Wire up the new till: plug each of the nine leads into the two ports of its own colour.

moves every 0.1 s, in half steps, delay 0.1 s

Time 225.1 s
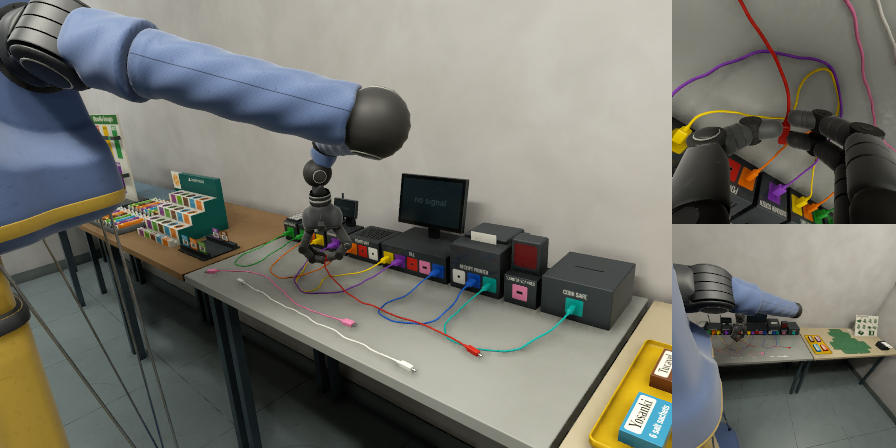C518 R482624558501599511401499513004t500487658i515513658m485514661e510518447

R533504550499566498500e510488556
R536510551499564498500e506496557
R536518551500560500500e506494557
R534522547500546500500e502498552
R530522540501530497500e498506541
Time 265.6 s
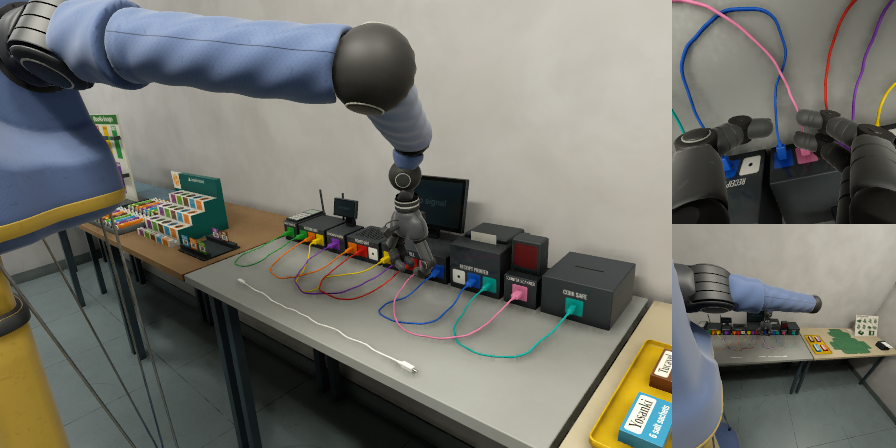C518 R536623522505599511454492589024t500476659i515522660m485522660e507497417

R468490390496566500500
R470492390496566500500
R473494386494564500500
R475496388494564500500
R480500388494564500500
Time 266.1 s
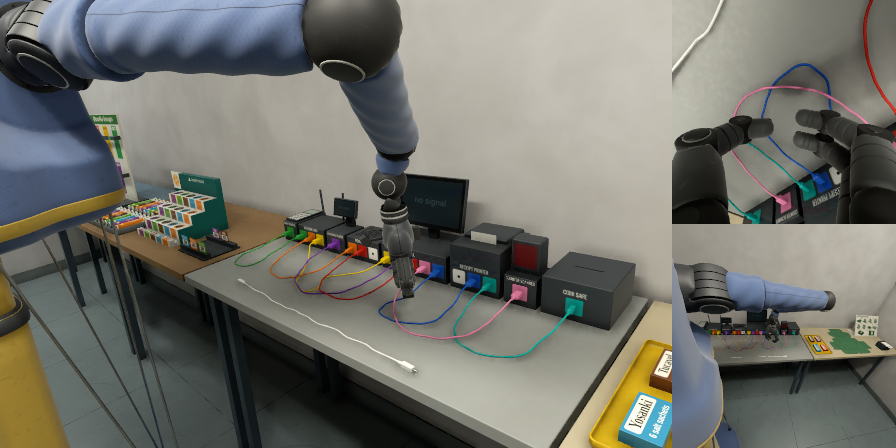C518 R528621493511599502511497599024t500476659i515522660m485522660e501484399

R481502385494566502500
R482504387494566502500
R482506389494564502500
R484512393494556502500
R485516403495546504500e481476471
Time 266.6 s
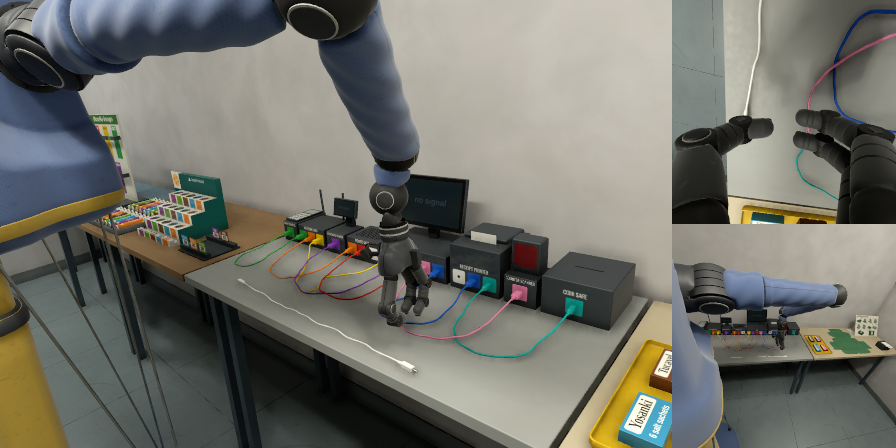C518 R524623463508599492564501577024t500476659i515522660m485522660e494473388

R487522418497528503500
R486526435498512501500
R489520453
R492512473
R495504487500500500500
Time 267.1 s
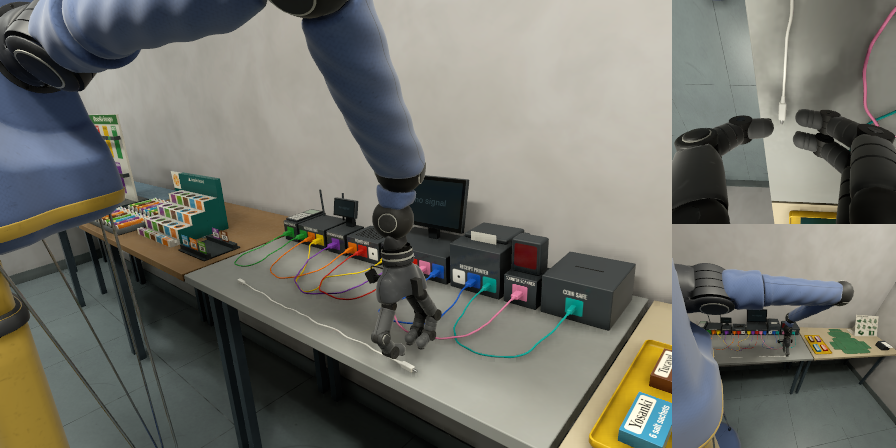C518 R521629446505599489576504564024t500476659i515522660m485522660e490467383

hold
hold
hold
R495502504t500500499i500499499m500499499
R492510507t500503498i500497498m500496498
R489522510t500501499i500499499m500498499
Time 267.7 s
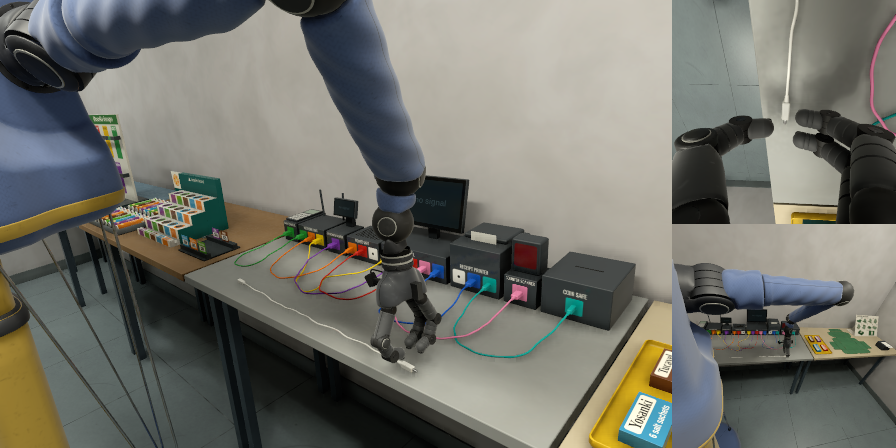C518 R521631445505599489577504564023t500476658i515522660m485522660e490467383

R488530513t500504499i500497499m500497499
R489532510t500506497i500495498m500495498
R492528507t500499501i500500501m500501501
R495518504i500502502
R498508501
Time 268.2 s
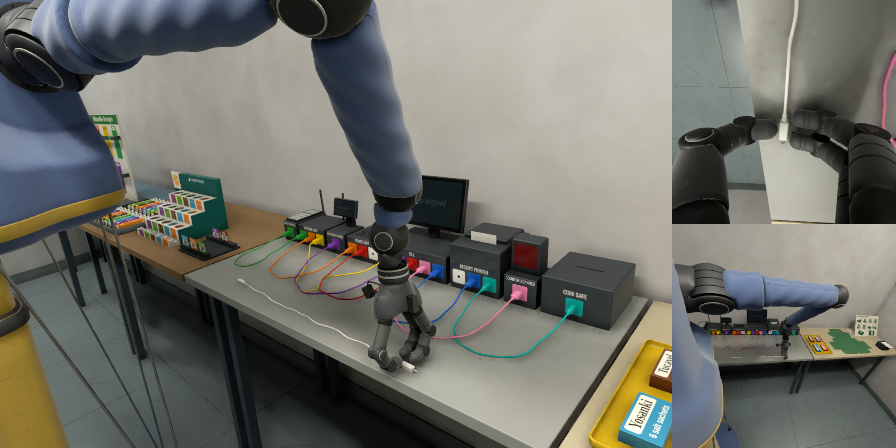C518 R519639448504599489577504564016t500480657i515519659m485518659e493472386

R497502499
hold
Ri500502501
hold
Rt500505500i500497501m500496500
Rm500495500
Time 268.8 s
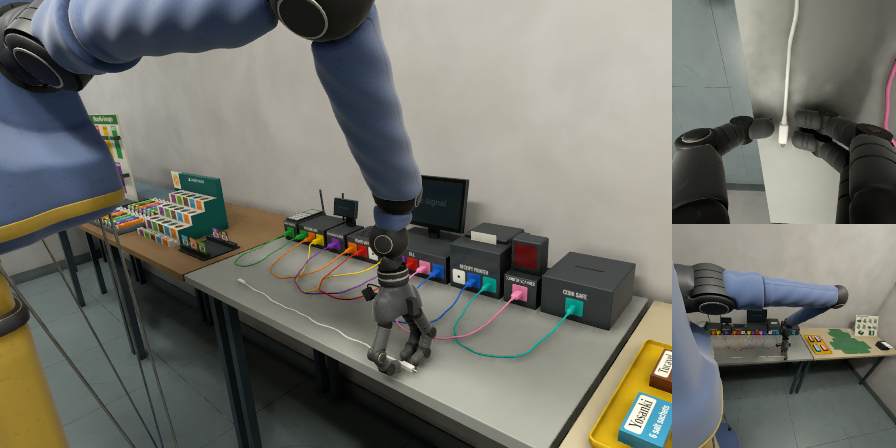C518 R519639448505599489577504564020t500477658i515520659m485520660e493473387

Rt500505500i500496501m500495500
Rt500503500i500496501m500495500
Rt500503500i500496501m500495500
Rt500500501i500496501m500499500
Rt500498500i500496501m500501500
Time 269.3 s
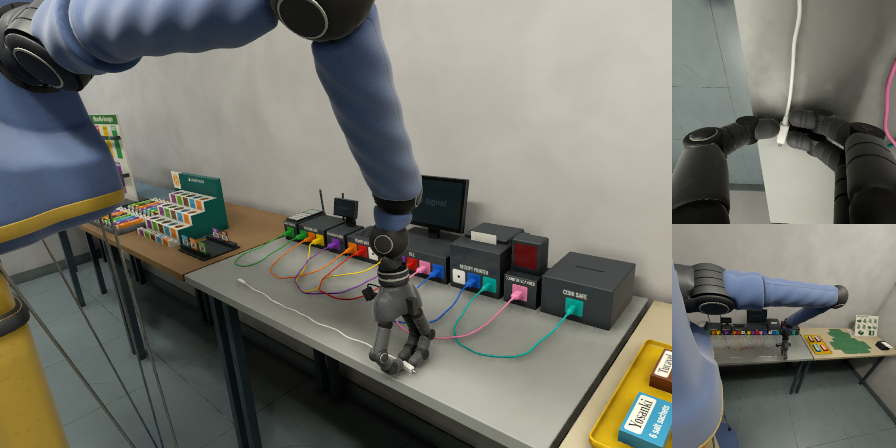C518 R519639448505599489577503564008t500484659i515514659m485514660e493473387

Ri500499501
Rt500508496i500496498m500493497
Rt500516491i500491494m500487493
Rt500520487i500486491m500483490
R498492501t500519488i500486492m500483491
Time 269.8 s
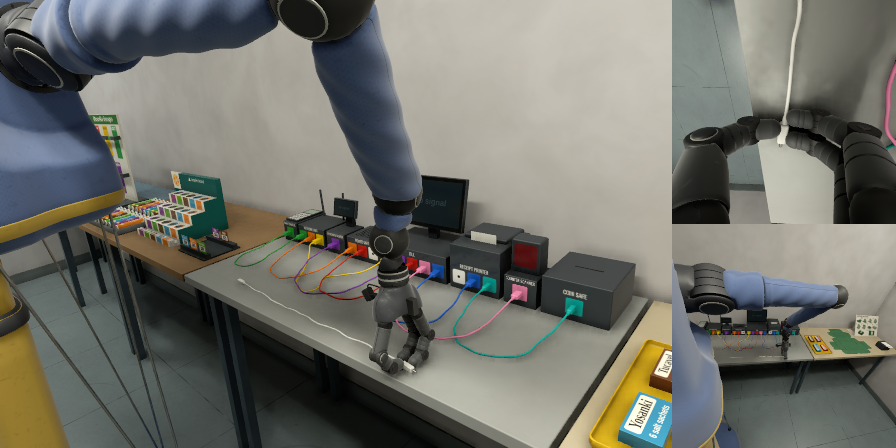C518 R519639448505599489577504564005t500485658i515512658m485513659e493473387

R499482503
R500468506i500486493
R502456512502496499500m500482490
R510446526502488499500t500519487
R518444542500476500500
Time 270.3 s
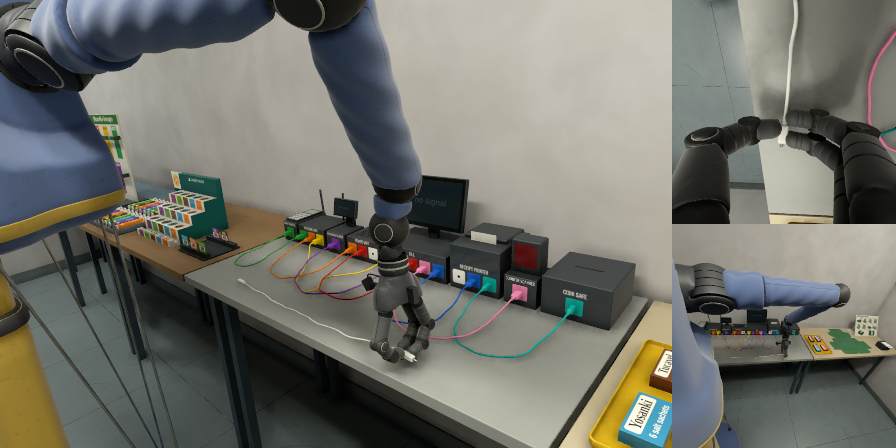C518 R520633450505599490575503566004t500486658i515511659m485513660e492471385

R527450561500462500500
R529460572500450500500
R531474578499442498500
R534484581499436498500
R535490583502436499500
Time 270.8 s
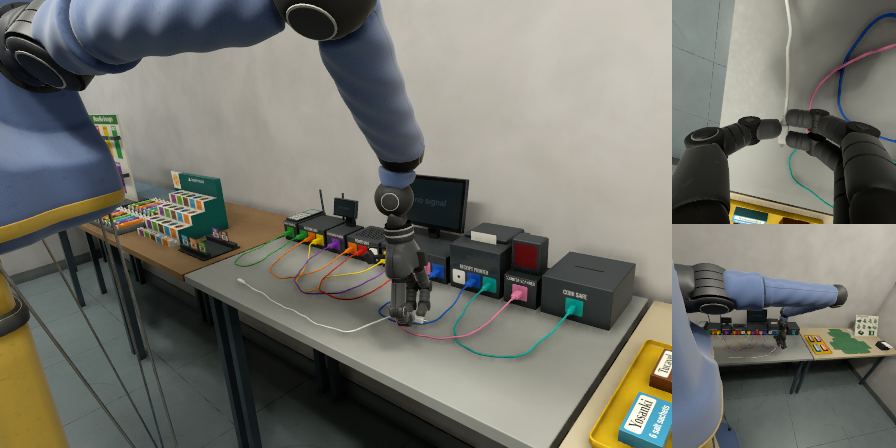C518 R528623467509599493543503590004t500486658i515511659m485513660e494473388

R534492581502436499500
R534494581502436499500
R538496580502436499500
R540498579502436499500
R542502578502436499500
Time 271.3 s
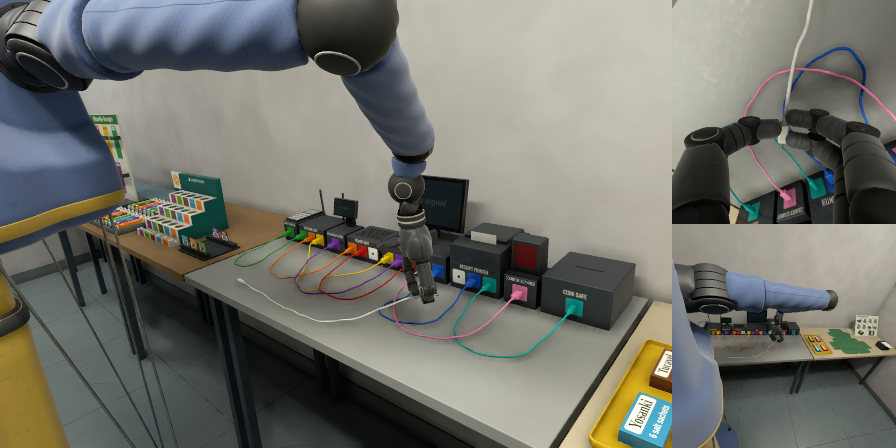C518 R538622488511599500486501599004t500486658i515511659m485513660e499482397

R546504577502436499500
R545508575502438499500e521538552
R545514571502446499500e524532559
R541520564501456497500e522534560
R535522555501472497500e514540550
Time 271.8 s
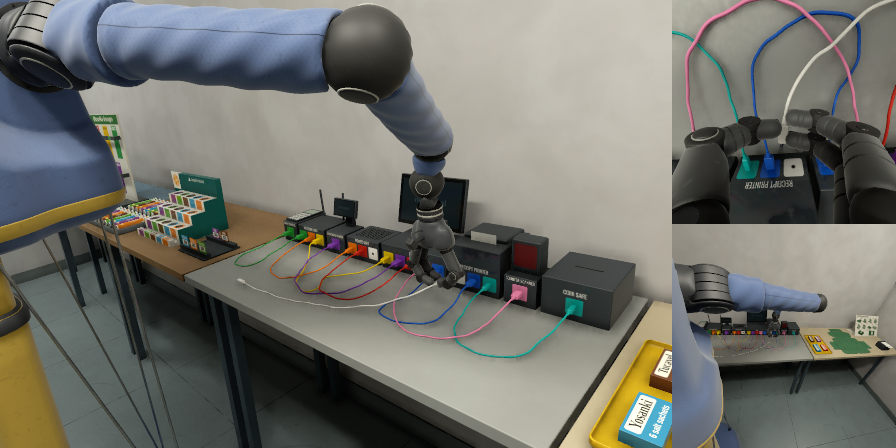C518 R550626508508599507438500578004t500486658i515511659m485513660e505492410

R528522541501486497500e513534546
R519516527e509526535
R511508519
R502502506500500500500
R499498503
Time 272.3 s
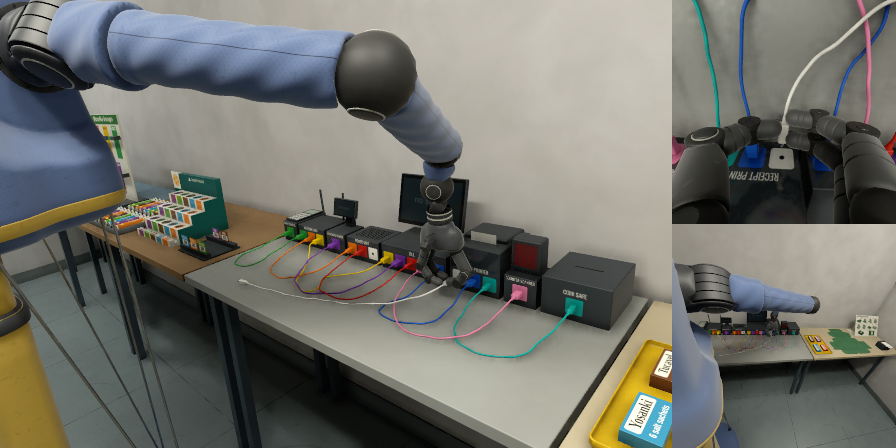C518 R557631516508599508430500572004t500486658i515511659m485513660e508499420

hold
hold
hold
R505498509494494496500
R514498516489490493500
R518498521489492493500
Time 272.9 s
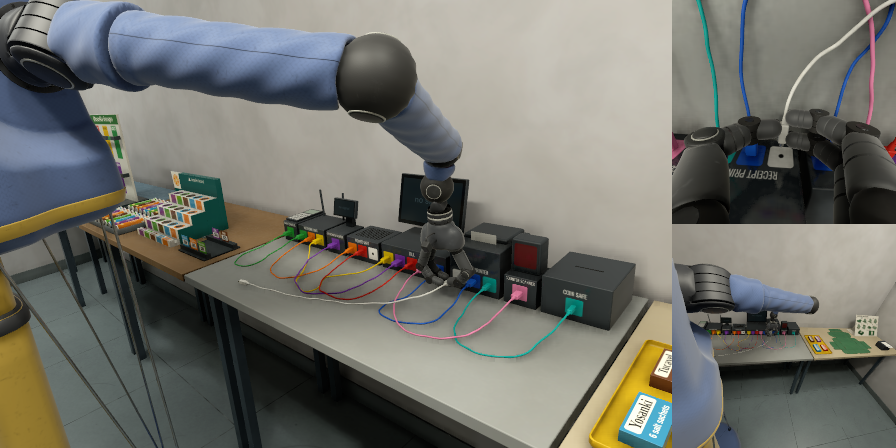C518 R558631518509599506428503570004t500486658i515511659m485513660e508500422

R515498518492496496500
R511498513
R508496510
R507496508
R508494510
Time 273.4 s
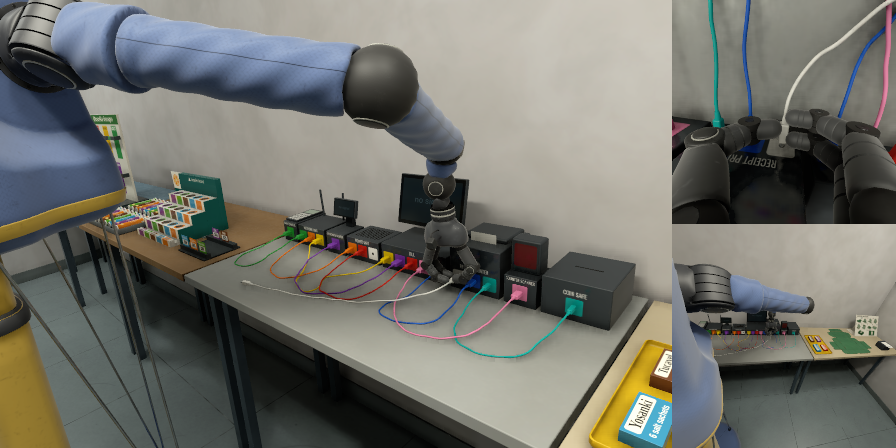C518 R562631521511599502426507567004t500486658i515511659m485513660e510503429

R509496512
R511496513
R512496515
hold
hold
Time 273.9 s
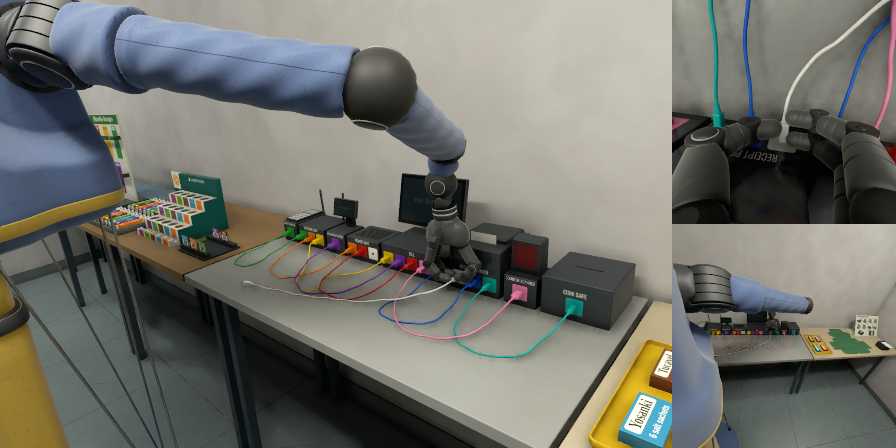C518 R563631522511599501426507567004t500486658i515511659m485513660e510504431

R502494506
R499494503
R497494499
R496494500
hold
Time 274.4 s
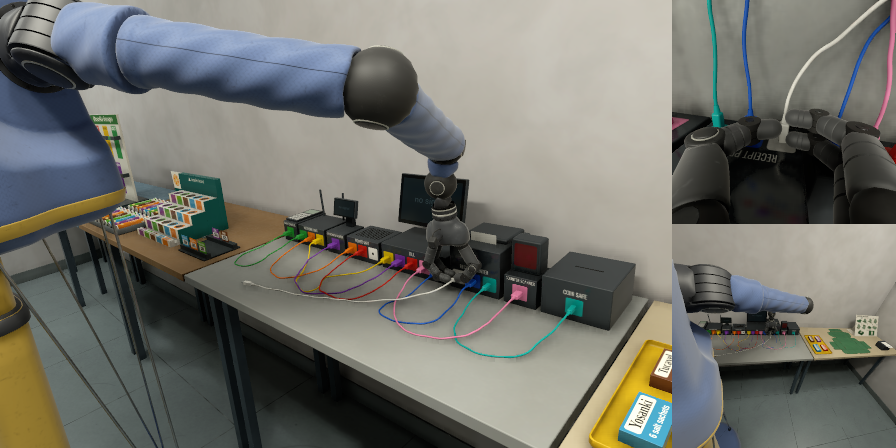C518 R563631522511599502427507567004t500486658i515511659m485513660e510504431

hold
R498496501500498500500t500519487i500486492m500482490
R498494501t500514491i500491495m500487493
Rt500502497i500501499m500498497
Rt500494501i500508501m500506500
Rt500493501i500509501m500507500
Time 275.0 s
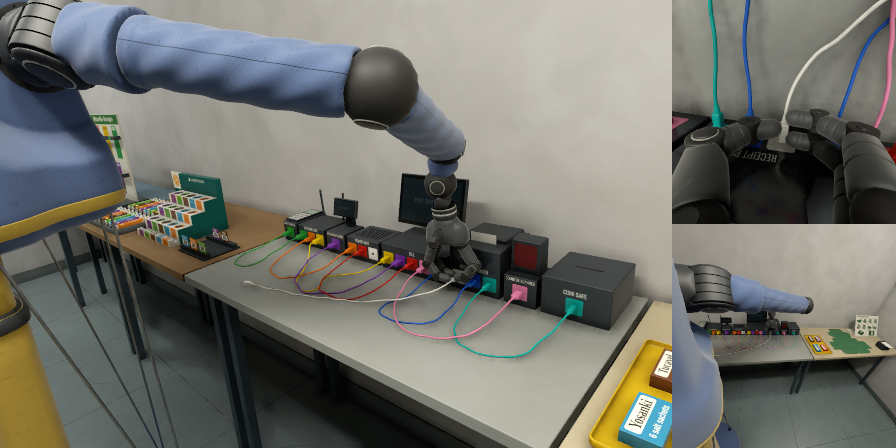C518 R563631522511599502426507567004t500485658i515511659m485513660e510504430

Rt500493501i500508501m500506500
Rt500497500i500503501m500503500
Rm500501500
R497496497m500499500
R493486498
